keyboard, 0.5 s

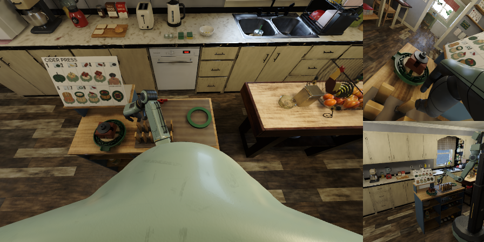R -302 759 444, -5 100 1, -100 -5 8, 9, tips 20 36 149, 21 76 150, 8 53 90, -13 48 80. Base. Camera 1743, 0 87 50, 100 0 0

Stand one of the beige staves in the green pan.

> d3 f8 w1 q2
